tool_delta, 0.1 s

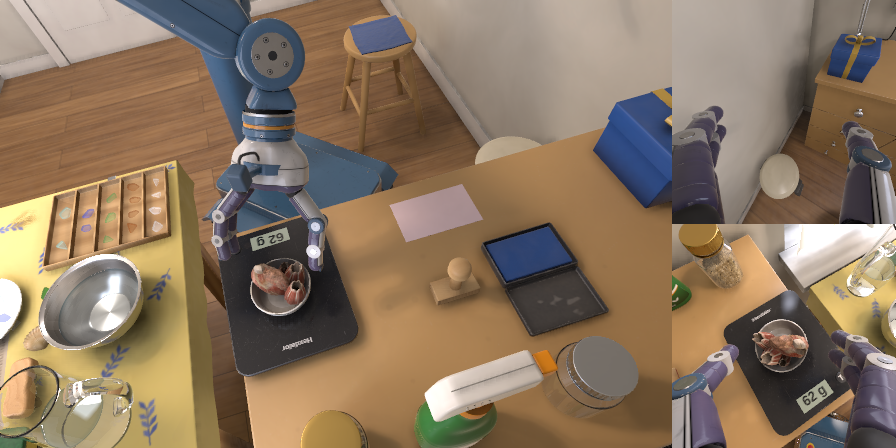R -132 450 269, -13 82 -56, -97 0 23, 102, tips 0 -60 145, 12 59 147, -12 59 147. L 385 369 886, 62 53 -58, -73 11 -67, 126, tips 0 75 145, 12 -74 147, -12 -74 147. Camera 556, -9 82 56, 99 11 0

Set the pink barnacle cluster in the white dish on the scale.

R502494462500500500501t500499500i500501500m500501500 L500500500500500500500
